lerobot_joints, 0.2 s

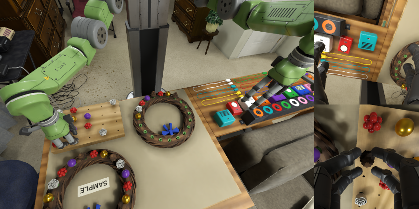R joints 33 24 31 39 142 115 -80, 531 -488 79, 0 0 -100, -99 -16 0, 15, tips 19 -15 146, 18 15 146, -18 15 147, -18 -15 147. L joints 3 32 51 26 125 141 -137, 644 226 258, 0 1 -100, 19 -98 -1, 126, tips 18 74 147, 18 -74 147, -18 -74 147, -18 74 147. Torso joints 803. Base. Camera 833 -258 627, -54 22 -81, 30 95 6
{"right_j1.pos": 32.8, "right_j2.pos": 23.6, "right_j3.pos": 31.4, "right_j4.pos": 38.9, "right_j5.pos": 142.0, "right_j6.pos": 114.7, "right_j7.pos": -79.7, "right_grip.pos": 12, "right_thumb_x.pos": 18.5, "right_thumb_y.pos": -15.2, "right_thumb_z.pos": 146.5, "right_index_x.pos": 18.4, "right_index_y.pos": 15.4, "right_index_z.pos": 146.3, "right_middle_x.pos": -18.4, "right_middle_y.pos": 15.1, "right_middle_z.pos": 146.7, "right_ring_x.pos": -18.4, "right_ring_y.pos": -15.2, "right_ring_z.pos": 146.6, "left_j1.pos": 2.9, "left_j2.pos": 32.3, "left_j3.pos": 51.1, "left_j4.pos": 26.1, "left_j5.pos": 125.2, "left_j6.pos": 140.8, "left_j7.pos": -136.6, "left_grip.pos": 100, "left_thumb_x.pos": 18.4, "left_thumb_y.pos": 74.0, "left_thumb_z.pos": 146.6, "left_index_x.pos": 18.4, "left_index_y.pos": -74.1, "left_index_z.pos": 146.5, "left_middle_x.pos": -18.4, "left_middle_y.pos": -74.1, "left_middle_z.pos": 146.5, "left_ring_x.pos": -18.4, "left_ring_y.pos": 74.1, "left_ring_z.pos": 146.5, "t1.pos": 802.7, "forward.pos": 0.0, "left.pos": 0.0, "turn_left.pos": 0.0}

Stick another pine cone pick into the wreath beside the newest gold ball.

{"right_j1.pos": 32.8, "right_j2.pos": 23.8, "right_j3.pos": 29.8, "right_j4.pos": 38.8, "right_j5.pos": 143.2, "right_j6.pos": 112.4, "right_j7.pos": -78.5, "right_grip.pos": 8, "right_thumb_x.pos": 18.5, "right_thumb_y.pos": -11.1, "right_thumb_z.pos": 146.5, "right_index_x.pos": 18.4, "right_index_y.pos": 12.4, "right_index_z.pos": 146.3, "right_middle_x.pos": -18.4, "right_middle_y.pos": 11.1, "right_middle_z.pos": 146.7, "right_ring_x.pos": -18.4, "right_ring_y.pos": -11.2, "right_ring_z.pos": 146.6, "left_j1.pos": 2.9, "left_j2.pos": 32.2, "left_j3.pos": 51.0, "left_j4.pos": 26.2, "left_j5.pos": 125.2, "left_j6.pos": 140.7, "left_j7.pos": -136.5, "left_grip.pos": 100, "left_thumb_x.pos": 18.4, "left_thumb_y.pos": 74.0, "left_thumb_z.pos": 146.6, "left_index_x.pos": 18.4, "left_index_y.pos": -74.1, "left_index_z.pos": 146.5, "left_middle_x.pos": -18.4, "left_middle_y.pos": -74.1, "left_middle_z.pos": 146.5, "left_ring_x.pos": -18.4, "left_ring_y.pos": 74.1, "left_ring_z.pos": 146.5, "t1.pos": 803.0, "forward.pos": 0.0, "left.pos": 0.0, "turn_left.pos": 0.0}
